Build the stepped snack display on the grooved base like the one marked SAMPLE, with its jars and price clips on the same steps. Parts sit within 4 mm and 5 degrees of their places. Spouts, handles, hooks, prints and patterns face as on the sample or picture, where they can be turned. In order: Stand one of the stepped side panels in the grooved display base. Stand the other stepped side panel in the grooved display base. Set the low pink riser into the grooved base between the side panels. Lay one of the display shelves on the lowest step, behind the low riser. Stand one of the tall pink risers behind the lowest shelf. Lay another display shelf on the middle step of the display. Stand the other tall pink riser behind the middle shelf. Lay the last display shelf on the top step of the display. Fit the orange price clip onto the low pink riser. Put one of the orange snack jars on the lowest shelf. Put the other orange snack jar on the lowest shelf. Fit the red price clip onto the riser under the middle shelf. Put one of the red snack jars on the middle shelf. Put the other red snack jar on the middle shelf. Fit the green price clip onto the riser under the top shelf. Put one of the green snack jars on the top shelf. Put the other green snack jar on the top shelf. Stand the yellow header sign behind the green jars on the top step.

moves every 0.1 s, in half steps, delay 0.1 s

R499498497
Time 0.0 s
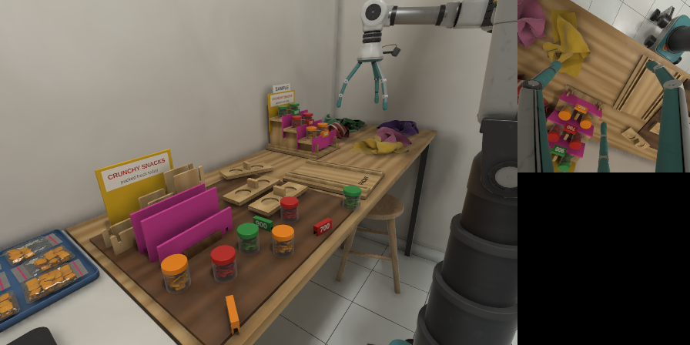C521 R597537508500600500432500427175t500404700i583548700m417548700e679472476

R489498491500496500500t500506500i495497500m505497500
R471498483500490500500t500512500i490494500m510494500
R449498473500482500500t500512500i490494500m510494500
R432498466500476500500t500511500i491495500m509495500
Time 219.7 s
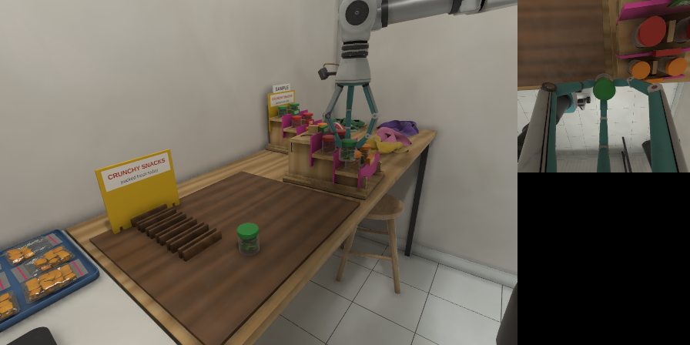C521 R556547426500600500596500529039t500475698i523514699m478513699e641466401

R488424621t500514496i480487493m521490493
R488432626
R486440630
R486446634e427504542
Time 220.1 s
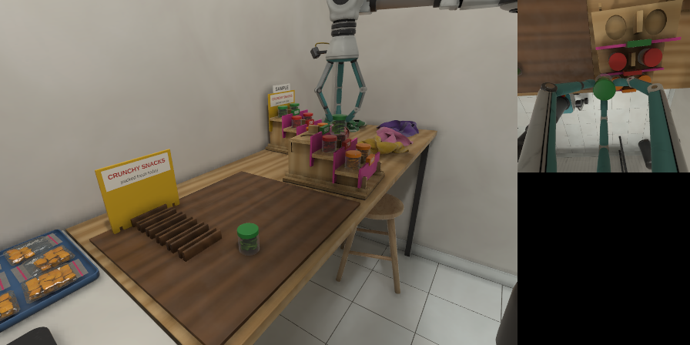C521 R554534445500600500596500529039t500475698i523513699m478513699e634468406

R486454634e415500543
R488470637e410500541
R488490630e406498539
R491522614e414508532
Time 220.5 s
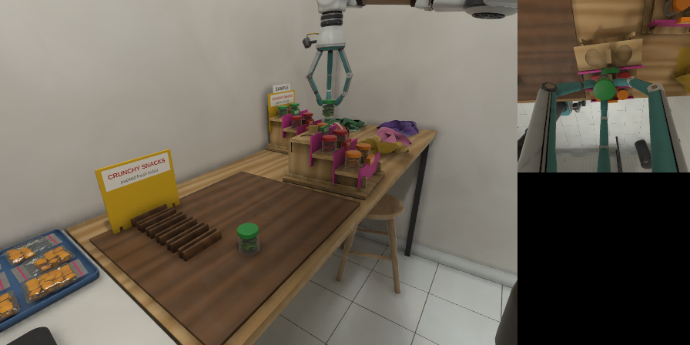C521 R552527467500600499596501529039t500475698i523513699m478513699e621468413

R493550591503498499500e429512523
R496568557t500513497i479488493m520488493
R499568532
R500546511
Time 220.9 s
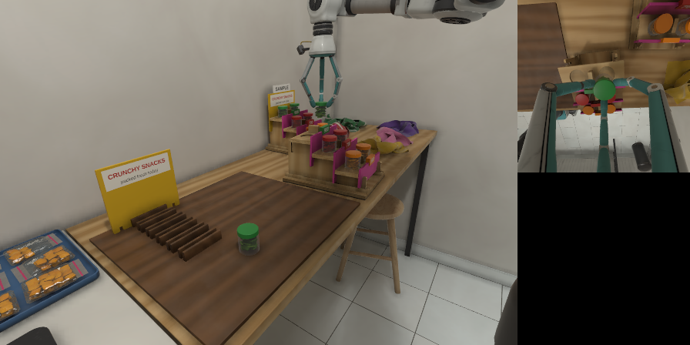C521 R550533484500600499596500530039t500475698i523513699m478513699e609469417

hold
hold
hold
hold
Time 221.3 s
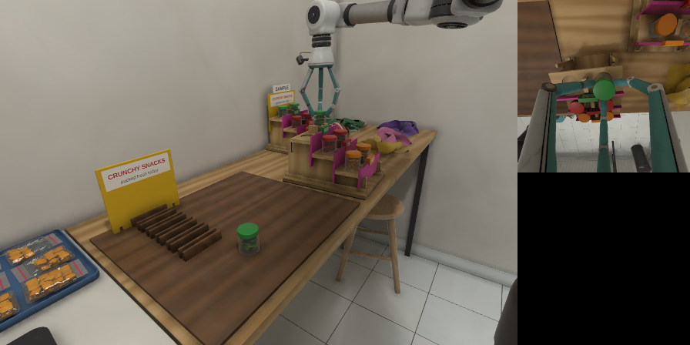C521 R550539486500600500595500530039t500475699i523513699m478513699e608471417

R500500496
R500504496502500501500
R501508494
R501508492504500500500
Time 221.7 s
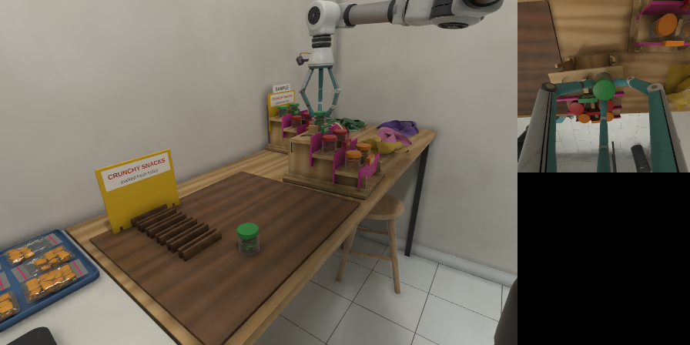C521 R550540486500600500595500530039t500475699i523513699m478513699e608471417

R501510492
R501510492
R501512494
R500510496
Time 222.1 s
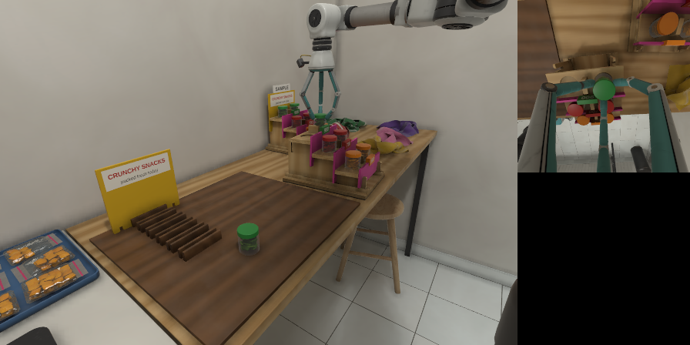C521 R550542485500600502595499530039t500475699i523513699m478513699e610472417

R500510496i479489492m520489493
R500510496
R500508496
hold
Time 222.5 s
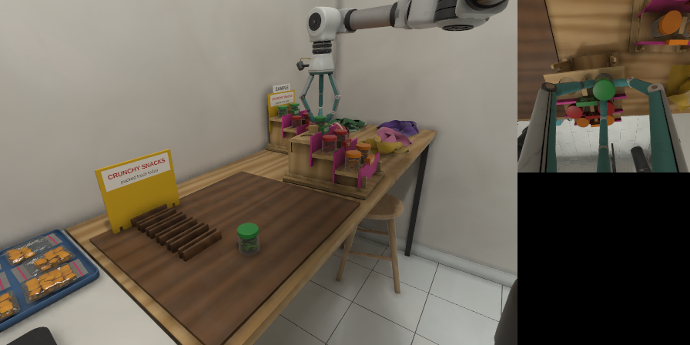C521 R550544485500600502595499530039t500475699i523514699m478513699e610473417

hold
R502496496
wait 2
R500498496
Rt500512497i482490495m517491495
Rt500505499i493496498m507496498
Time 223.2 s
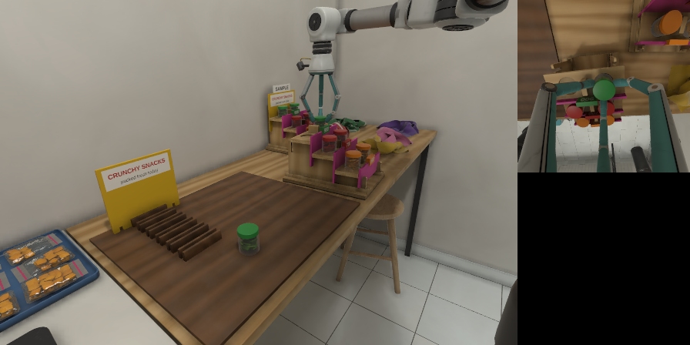C521 R550544485500600502595499530039t500475699i523514698m478513699e610473417

R500500496t500499500i501500500m499500500
Rt500499500i501500500m499500500
Rt500498500i501501500m499501500
Rt500498500i501501500m498501500
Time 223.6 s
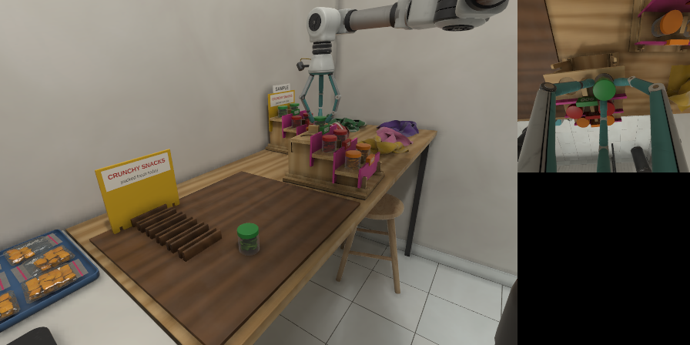C521 R550544485500600502595499530043t500473699i525515699m476513699e610473416

Rt500496500i503502500m496502500
Rt500495500i504502500m495503500
hold
Rt500497501
